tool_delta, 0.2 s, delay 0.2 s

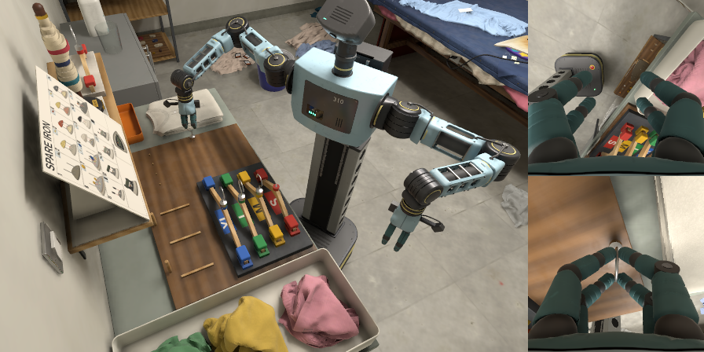R -300 986 1168, 0 100 0, -9 0 100, 1, tips 19 -7 131, 19 10 131, -19 8 131, -19 -10 131. L 395 861 543, 0 100 0, -59 0 -81, 54, tips 18 35 131, 19 -35 131, -19 -34 131, -19 35 131. Base. Camera 1091, 1 75 66, 100 -2 0

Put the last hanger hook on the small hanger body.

R462420465500500504499t500501499i500498499m500497499r500502499 L500500500500500500501i500499500m500500500r500500499 B500500500
